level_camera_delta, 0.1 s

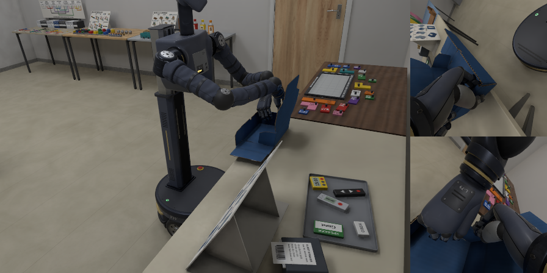R 360 711 1535, 12 99 0, 49 -6 87, 0, tips 14 42 123, 22 49 125, 4 50 124, -12 47 121, -27 88 109. L 290 762 1566, 30 95 2, 55 -20 81, 6, tips 14 -34 124, 21 -56 125, 4 -54 123, -12 -53 121, -27 -55 110. Base. Camera 1543, -3 48 88, 100 6 0

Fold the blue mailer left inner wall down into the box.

R503503499500500501500t502506498i499496498m500498500r500500500l500499500 L503502499500500501494t503487496i500505498m500501499r499500500l500500500 B500500500
